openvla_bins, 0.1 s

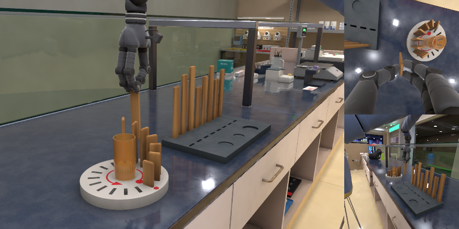R -112 -88 942, -4 97 23, -49 18 -85, 3, tips 0 -14 176, 15 12 178, -15 11 178. Base. Camera 423, 2 -96 -28

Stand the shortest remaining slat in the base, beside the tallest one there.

117 131 120 128 142 132 0 128 128 128 128 128 128 128 128 128 128 128 128
